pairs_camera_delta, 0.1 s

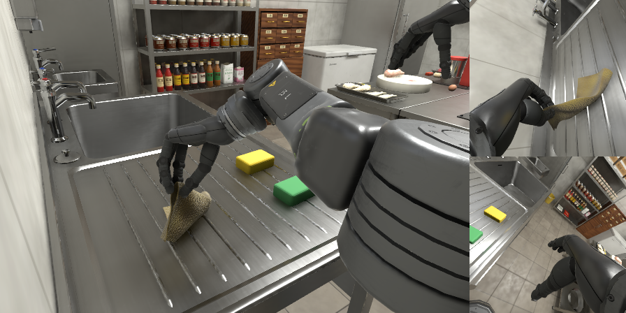R 403 -193 672, -2 90 44, -53 -38 76, 96, tips 15 -12 123, 21 106 124, 4 106 125, -13 107 122, -28 104 102. L -92 52 518, -34 94 11, 87 35 -35, 1, tips 15 -37 124, 21 -53 126, 4 -54 125, -13 -48 121, -27 -50 109. Camera 1281, 2 -90 -44

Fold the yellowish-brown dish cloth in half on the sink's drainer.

R: position x=+0 y=+0 z=+1 rotation rx=+0.0 ry=+0.0 rz=+0.1 | L: position x=-17 y=-48 z=+29 rotation rx=-8.7 ry=+1.3 rz=+5.0 grip=-1 thumb thumb_x=+0 thumb_y=-2 thumb_z=+0 index index_x=+0 index_y=+1 index_z=-1 middle middle_x=+0 middle_y=+0 middle_z=+0 ring ring_x=+0 ring_y=+0 ring_z=+0 little little_x=+0 little_y=+0 little_z=+0
